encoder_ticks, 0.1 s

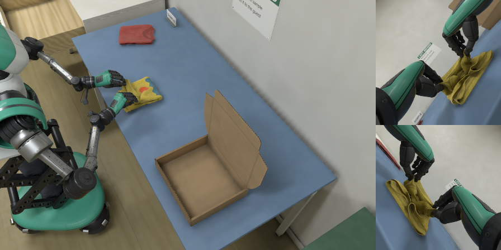R joints 41 53 -69 122 -52 -45 82, 531 -70 60, 83 12 -55, 44 45 77, 0, tips 16 36 124, 23 50 125, 4 50 126, -13 47 122, -28 49 110. L joints 49 50 -78 122 -50 -51 82, 531 53 61, 83 -10 -55, -46 44 -77, 0, tips 15 -38 125, 20 -53 126, 4 -52 127, -13 -47 122, -28 -49 109. Torso joints 199. Base. Camera 254 -1078 1194, 31 52 -80, 87 -49 1
2520,2650,1259,3438,1452,1541,2982,0,16,36,124,23,50,125,4,50,126,-13,47,122,-28,49,110,2602,2622,1166,3431,1478,1470,2978,0,15,-38,125,20,-53,126,4,-52,127,-13,-47,122,-28,-49,109,199,0,0,2048

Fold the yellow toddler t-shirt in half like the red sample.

2506,2656,1258,3440,1429,1533,2993,0,17,54,117,20,39,120,4,44,123,-13,47,122,-28,49,110,2592,2619,1164,3430,1457,1465,2988,0,17,-57,117,20,-40,122,4,-45,123,-13,-47,122,-28,-49,109,199,0,0,2048
